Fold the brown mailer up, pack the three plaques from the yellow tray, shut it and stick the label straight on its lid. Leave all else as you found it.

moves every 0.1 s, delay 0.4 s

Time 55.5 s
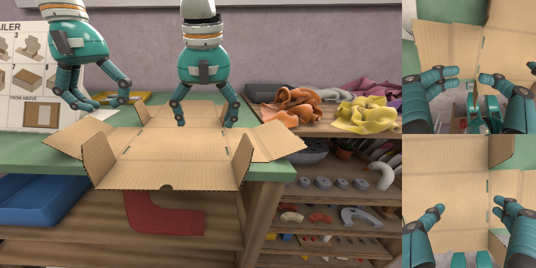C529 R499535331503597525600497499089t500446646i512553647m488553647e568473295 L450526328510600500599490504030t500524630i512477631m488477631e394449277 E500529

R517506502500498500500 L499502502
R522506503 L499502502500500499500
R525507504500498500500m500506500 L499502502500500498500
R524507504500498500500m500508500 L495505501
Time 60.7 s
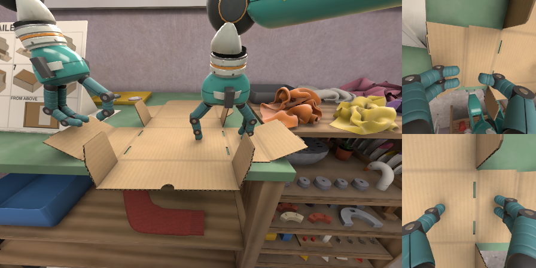C529 R513542333501596526600498503089t500447645i512553647m488554646e582475293 L440534329520598501598480503030t500524630i512477631m488477631e387454272 E500529

hold
Rt500496500
hold
R501513500t500495500m500497501 L499500502
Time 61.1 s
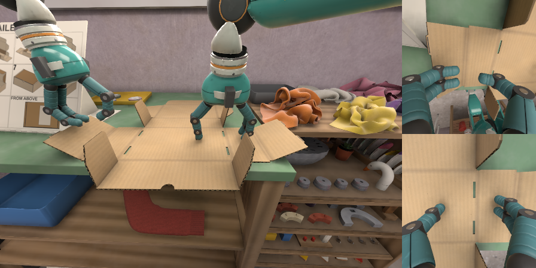C529 R513542333501596526600498503089t500447646i512553647m488554646e582475293 L440534330519598501598481503030t500524630i512477631m488477631e387454272 E500529

R501504500 L490500501499501500500
R499495500 L480500500499502500500
R487492498500501500500m500498501 L475500499500502500500
R474493497501502500500t500501500m500499500 L476500498501503500500
R467499495500503500500t500503500m500502499 L480507499
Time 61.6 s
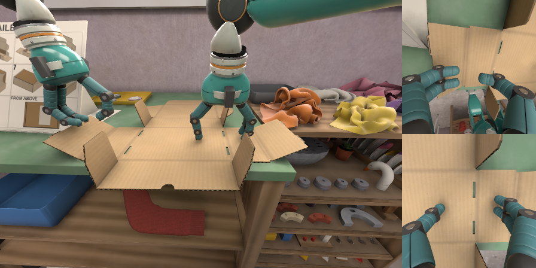C529 R513541333501597526600498503090t500446645i512553647m488553647e582475293 L439534330519598500598481503030t500524630i512477631m488477631e387454272 E500529

R468502496500503500500 L484514500
R479507498500502500500t500502500 L491512500
R492513499 L497505500
R499516499
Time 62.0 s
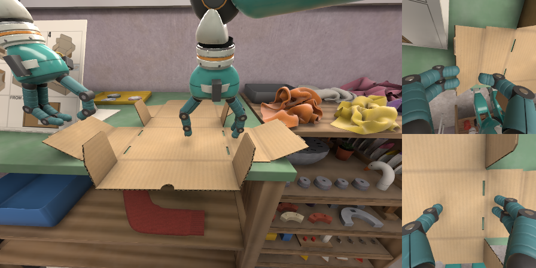C529 R504539331502597526600498500091t500444646i512553647m488551647e573474294 L428534329519598500598481499030t500524630i512477631m488477631e382454267 E500529

R501516500
R501517500
Rm500499501
hold
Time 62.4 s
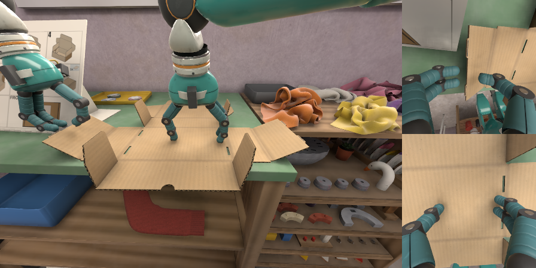C529 R498542331502597526600498499090t500446645i512553647m488553646e568476295 L426537329519598500598481499030t500524630i512477631m488477631e382456267 E500529

Rm500497502
L500501502
Rt500498501 L504511502
Rm500496503 L509523502
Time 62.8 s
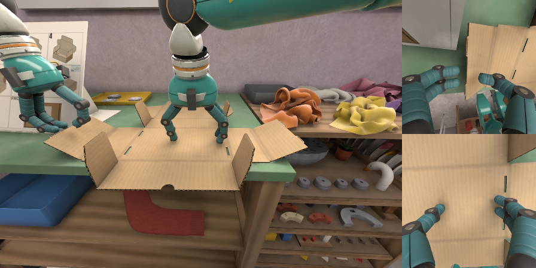C529 R498542331502596526600499499090t500447645i512553647m488555645e568476295 L426538329519598500598481499030t500524630i512477631m488477631e382456267 E500529

L519523502500500502500
Rm500495503 L528514501500500504500e516502517
R503517500t500497501 L532506501e517498516
L531501501
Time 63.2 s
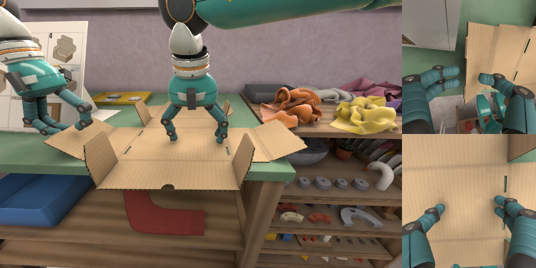C528 R498542331502596526600499499090t500447645i512553647m488555646e568476295 L428543329519598500598481499030t500524630i512477631m488477631e383459269 E500529

Rm500495502 L524492502501499498500
Rm500495502 L521485502502499496500
L520479503504500494500
Rt500496500m500494501 L517476504506499494500i500505499m500505499
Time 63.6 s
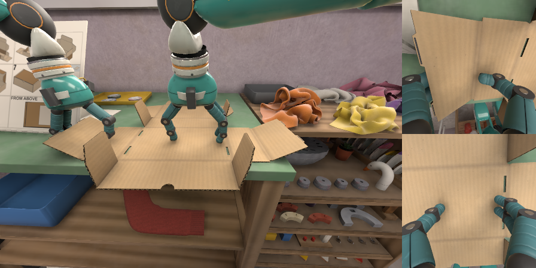C529 R498542331502596526600498499090t500446646i512553647m488554647e567476295 L438546329516599500599484499030t500524630i512477631m488477631e388459274 E500529

L518476504506499493500m500506499
Rt500496500m500493501 L521478505506499493500i500507499m500507499
Rt500496500 L524481505506499493500i500507498m500508499
Rt500496500 L526484506506499493500i500507498
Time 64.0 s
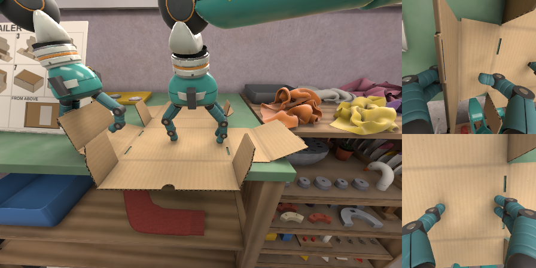C528 R498542331502596526600498499090t500447646i512553647m488555647e568476295 L445539329521598504598479499034t500524630i512473631m488473631e389457275 E500529

L527490506505499493500m500506501
L524493505504499494500i500501500m500503502
Rm500494502 L500499503501500500500i500497501m500500503e500496500
L471505501498501508500m500498503e496494495
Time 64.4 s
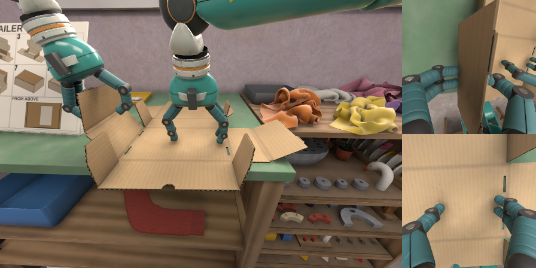C528 R498542331502596527600498499090t500446646i512553647m488554646e568476295 L453529330529595514596471499029t500524630i512478630m488477628e387453272 E500529

L457510492497501511500m500497503e490494488
L459509482497501511500m500497502
L474504469498500510500m500497500
L490497459499500508500
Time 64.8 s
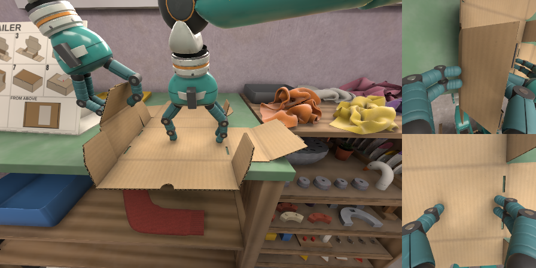C529 R498541331502596526600498499091t500445645i512553647m488553646e568476295 L454527330528595516596471499027t500524630i512478630m488481630e386451272 E500529

L499493454500500507500
Rt500498501 L502493455499500506500
L514497469499500506500
L527501486499500506500
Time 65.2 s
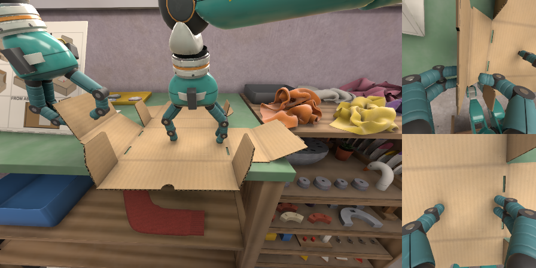C529 R498542331502596526600498499091t500445645i512553647m488553646e568476295 L443529317515598514599485499029t500524630i512477630m488478631e381448264 E500529

Rm500493502 L534504495499500506500e529497533
Rt500497500 L533505496499500506500
L521511498
L508518500
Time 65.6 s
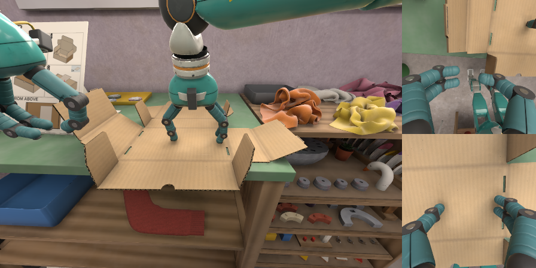C528 R498542331502596526600498499090t500446646i512553647m488554646e568476295 L449527303506599514600494499030t500524630i512477630m488477631e382446264 E500529

Rt500498500 L500523501
L499523501
L500515502
Rm500493502
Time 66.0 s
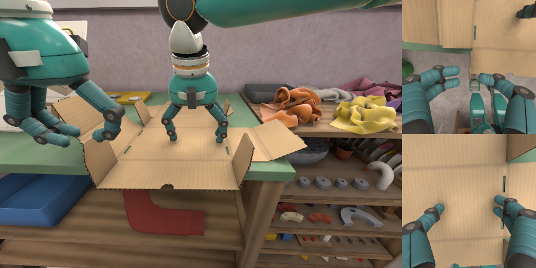C529 R498541331502596526600498499091t500445646i512553647m488553647e567476295 L458530302500599514600500500030t500524630i512477630m488477631e390445273 E500529

hold
hold
hold
hold
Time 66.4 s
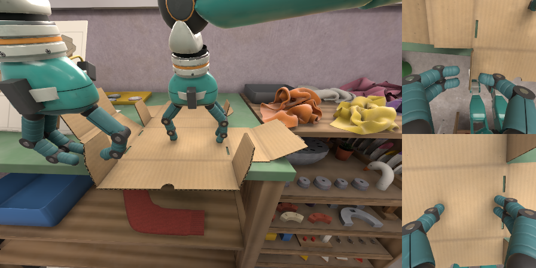C529 R498542331503596526600498499091t500446645i512553647m488553647e568476295 L458537302501599514600499499030t500524630i512477630m488477631e391450276 E500529

Rt500498500 L499502502
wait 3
Lt500494500i500505500m500506500
Rt500499501
Li500505500
Lt500497500i500505500m500506499
Li500505500m500506499
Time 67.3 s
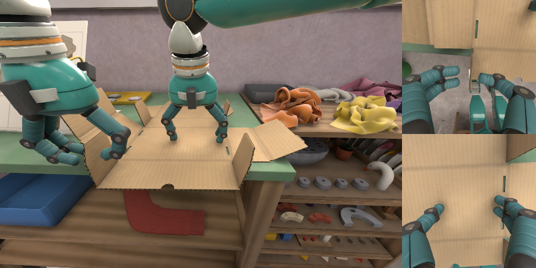C529 R498542331503596526600498499091t500445645i512553647m488553647e567476295 L458537302501599514600499499029t500524630i512477630m488477631e391450276 E500529

Lt500498500i500505500m500505500
Rm500492502 Lt500497500i500505500m500505500
Rm500492501 Lt500496500i500505500m500505500
Lt500496500i500505500m500505500
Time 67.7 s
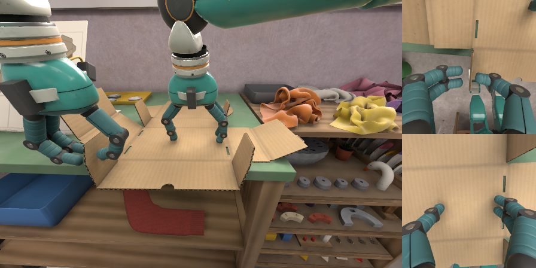C529 R498541331502596526600498499090t500446646i512553647m488554647e567476295 L458537302501599514600499499016t500518630i512484631m488485631e391450276 E500529

Lt500496500i500505500m500505500
Lt500495500i500505500m500505500
Lt500495500i500504500
Rt500499500m500492502 L501499506t500498498i500501499m500502499
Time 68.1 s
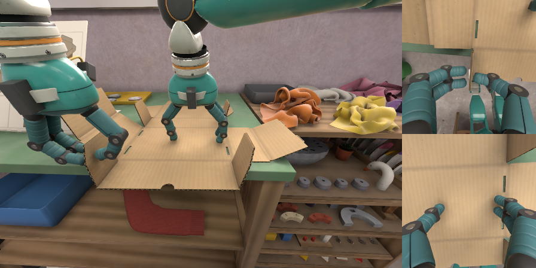C529 R498542331502596526600498499090t500446646i512553647m488553647e568476295 L458537302501599514600499499007t500514630i512490631m488491631e391450276 E500529

L503493516t500493494i500505496m500506495
L503490525t500488491i500510493m500510493
L502491530t500487490i500511492m500511493e508494505
L501495532t500486490i500511493m500511494
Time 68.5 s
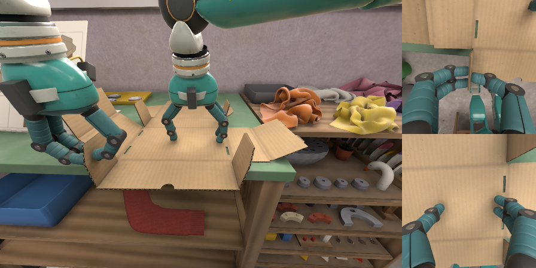C528 R498542331502596526600498499091t500446646i512553647m488553646e568476295 L458537302501599514600499499000t500511631i512494631m488494631e391450276 E500529

L501500533501500500500
Rm500492502 L501505533
L501511533t500487491
Rt500500501 L501516530501500500500
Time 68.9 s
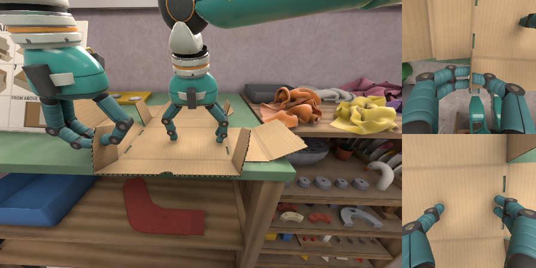C528 R498542332503596527600498498091t500445645i512553647m488553646e568476295 L459533310501599513600499499000t500510629i512495630m488495629e394448278 E500529

L500521526
L500519520
L500512512
Rm500492502
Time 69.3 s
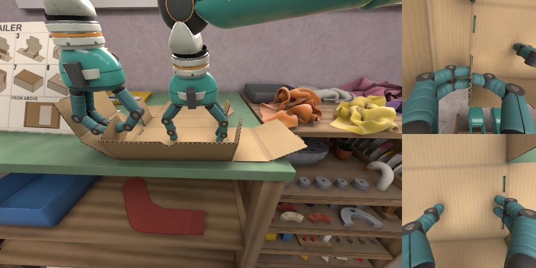C528 R498542331503596527600498498091t500445645i512553647m488553646e567476295 L459536322500599513600500499000t500510629i512495631m488495629e399452282 E500529

hold
hold
Rt500501500 L499505506t500493496i500507496m500507497
L500503505t500499500i500501500m500501500
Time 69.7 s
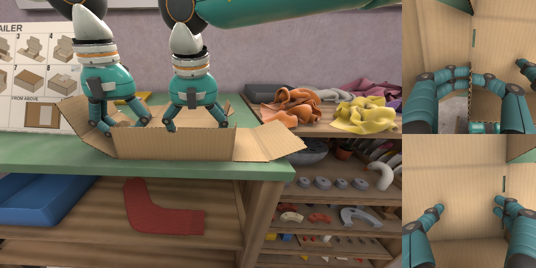C528 R498542332503596527600498497091t500445646i512553647m488553646e567476296 L459540327500599513600500499000t500509628i512494630m488494629e400455283 E500529

L500501504t500501500i500499500m500499500
L499498506t500503500i500497500m500497500
Rt500501501 L499495521t500504500i500496500m500496500
L498492537t500507501i500490500m500492501e514499508
L498491545500501500500t500511501i500486500m500487501e518500510
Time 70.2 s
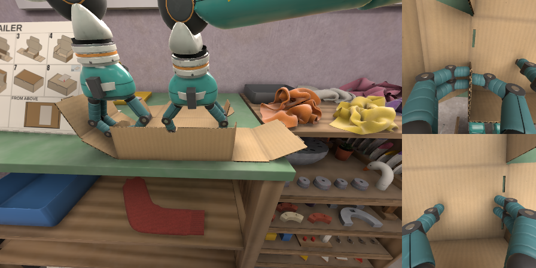C528 R498541332503596527600498497091t500445645i512553647m488553646e567476296 L459540327500599513600500499000t500510628i512494630m488494629e400455283 E500529

Rt500501501 L498491546i500489500m500489501
L498494545500501500500t500505501
L498498543
L500506540
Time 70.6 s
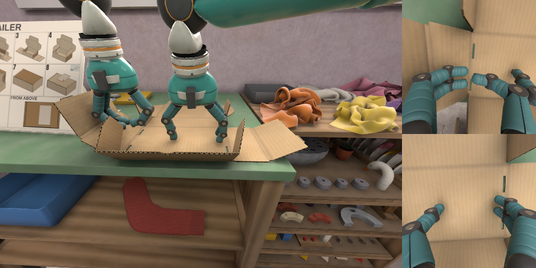C529 R498541331503596527600498498091t500446645i512553647m488553647e567476295 L458537334500599514600500499008t500514628i512489630m488489629e403454284 E500529

L501512535
Rm500491502 L500510522
L500505509501500500500
hold
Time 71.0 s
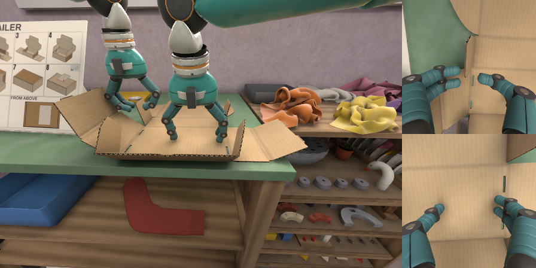C529 R498541331503596527600498498091t500446646i512553647m488553647e567476295 L457534353501599513600500498027t500523629i512479630m488479630e412457289 E500529

Rt500502501
hold
hold
Rt500501500 Lt500494500i500505500m500505500
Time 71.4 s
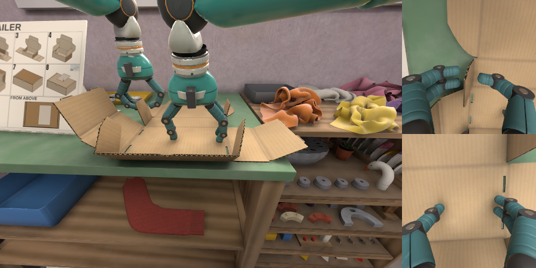C529 R498541331503596527600498498090t500446646i512553647m488553647e567476295 L458537362501599513600500498027t500523630i512478631m488479630e420462292 E500529

hold
Lt500495500i500505500
Lt500497500i500505500m500505500
Lt500498500i500505500m500505500
Rt500502501 Lt500498500i500505500m500505500
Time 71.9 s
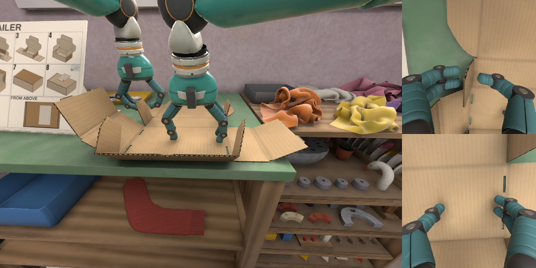C529 R498541331503596527600498498090t500446646i512553647m488554647e567476295 L458537362501599514600500498025t500521630i512479630m488479630e420462292 E500529

Lt500497500i500505500m500505500
Lt500496500i500505500m500505500
Rm500490502 Lt500496500i500505500m500505500
Lt500496499i500505500m500505500
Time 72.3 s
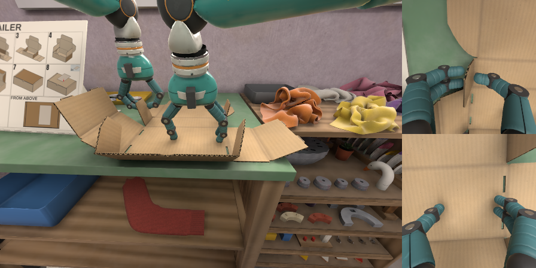C529 R498541331503596527600498498091t500446645i512553647m488553647e567476295 L458537362501599514600500498012t500516630i512486631m488486630e420462292 E500529

Lt500496499i500505500m500505500
Lt500500499i500501500m500500499
Lt500495496i500504497m500503497
Lt500490493i500508494m500507495
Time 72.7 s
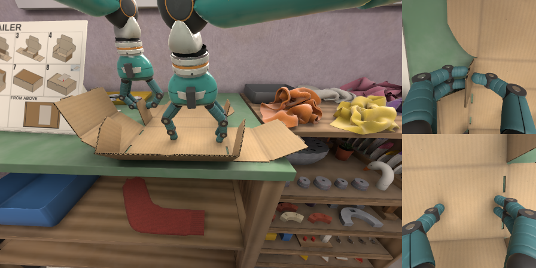C529 R498541331503596527600498498090t500446645i512553647m488554647e567476295 L457537362501599514600500498004t500512630i512491631m488491630e420462292 E500529

Lt500486490i500511492m500511493
Lt500487491m500510494
L500498497502500500500t500486491i500511493m500510494
L503494488505500500500
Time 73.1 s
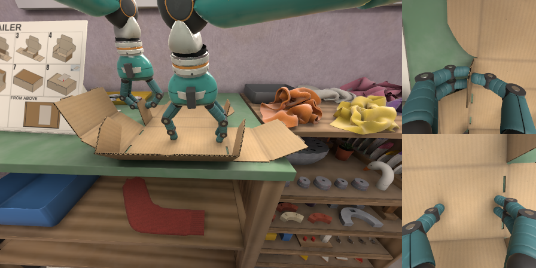C529 R498541331503596527600498498090t500446645i512553647m488553647e567476295 L458537362501599514600500498000t500510629i512494630m488494629e420462292 E500529

Rm500490501 L503492479508500501500
L501493473509500500500i500510494m500510494
L500498470509500500500
L499503469509501500500
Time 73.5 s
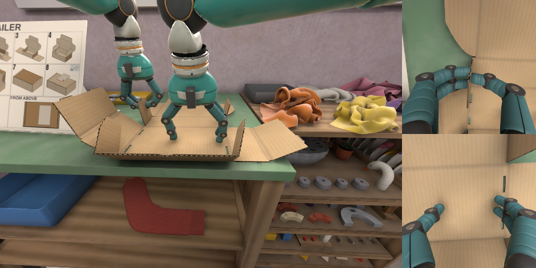C529 R498541331503596526600498498091t500446646i512553647m488553647e567476295 L458536361501599516600499498000t500510629i512495629m488495629e419461292 E500529

L499509468509501500500
L499515469509500500500i500510496m500511492e483497490
L499521472509500500500e487503493
L498526476509501500500
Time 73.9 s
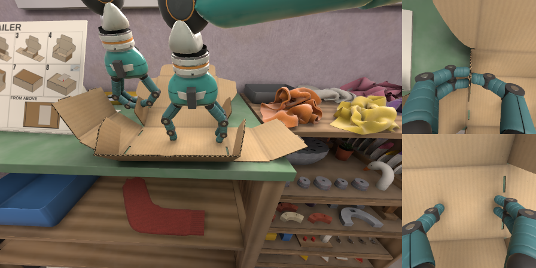C529 R498542331502596526600498499091t500445645i512553647m488553646e568476295 L459532350500594534600500498000t500509629i512494629m488495631e405453285 E500529

Rm500490502 L498523483506500499500
Rt500503501 L499516491502500499500
hold
Lm500513491
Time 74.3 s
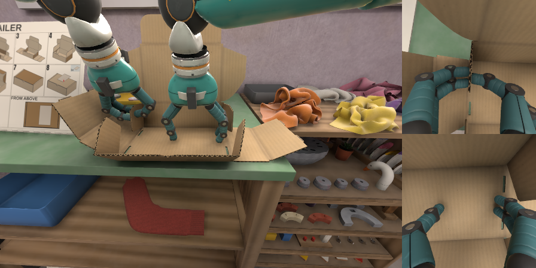C528 R498541331502596527600498499091t500445645i512553647m488553646e568476295 L459536341501588547600500498000t500509628i512494629m488494631e400452282 E500529

hold
R502513499t500510500i500492500m500488500
R501506499t500513496i500488496m500486495
R502492498i500489495 Li500511494m500512492
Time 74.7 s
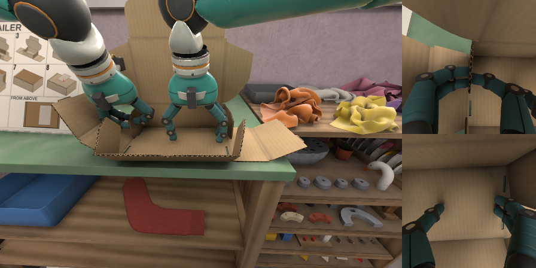C528 R498541331502596526600498499091t500445646i512553647m488553646e568476295 L459538338502585552600499497000t500509628i512494629m488494631e397455281 E500529

R503471497t500511495i500487486m500486489
R502453496t500506494i500488487m500488488
R502451495500499500500t500511490i500489491m500489491
R504462493498499503500t500511490i500490496m500490495
R508480489496499510500m500493499e526492495
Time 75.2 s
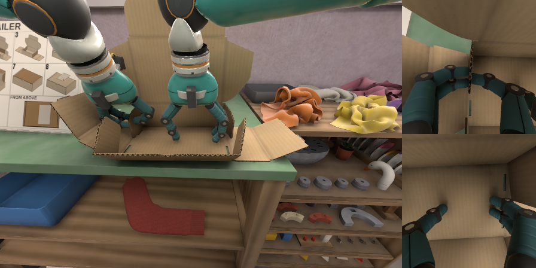C529 R499538330503597526600498499066t500457642i512540643m488540642e569473295 L459538338502586552600499497000t500509628i512494629m488494631e397454281 E500529

R512491487494499515500t500504496
R513495486494499516500t500504499m500498500
R513496486494499516500t500495503
R512496487493499516500t500504501
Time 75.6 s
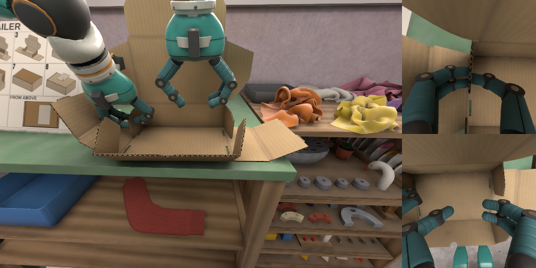C529 R500521328500597526600500500043t500468633i512528631m488528631e572465295 L459538338502586552600499497000t500509628i512494629m488494631e397455281 E500529

R515500485494500514500
R518507482496500510500t500506498
R516509485498499506500
hold
